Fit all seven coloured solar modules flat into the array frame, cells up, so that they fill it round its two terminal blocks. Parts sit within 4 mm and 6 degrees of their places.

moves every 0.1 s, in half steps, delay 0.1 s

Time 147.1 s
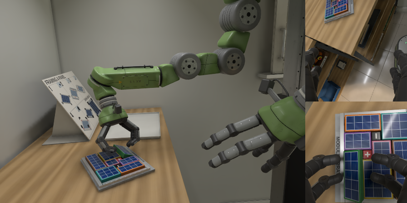C513 R471577419526589463415503448047t518469631i518532631m482532631r482469631e531516459 L541553352447574541583536543126t518574647i518426647m482426647r482574647e616544380

R515494508483500525500t500504500i500496500m500496500r500504500
R516494509479500530500
R513498509479500532500i500498499m500498499r500501499
R512500508479500532500t500504499i500495498m500495498r500505498
R510502506481500528500t500500499i500498499m500498499r500502499
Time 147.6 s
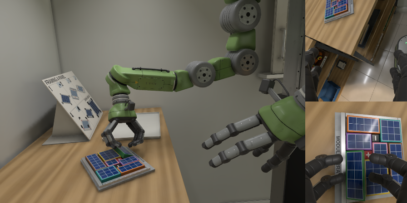C513 R473576420505587451417476449040t518472631i518528631m482528631r482472631e546525465 L541553352447574541583536543126t518574647i518426647m482426647r482574647e616544380

R509502505486500522500t500502499i500495499m500495499r500505499
R507502504492500512500t500499501i500501501m500501501r500498501
Rt500499501r500498501
hold
hold
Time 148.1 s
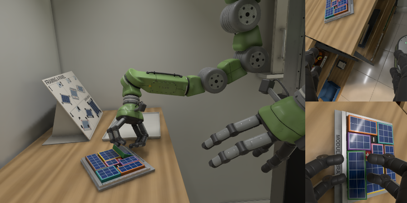C513 R475577421492581442423458453036t518474631i518526630m482526630r482474630e556531468 L541553352447574541583536543126t518574647i518426647m482426647r482574647e616544379

hold
hold
R503500500
hold
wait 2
R500500500499500502500
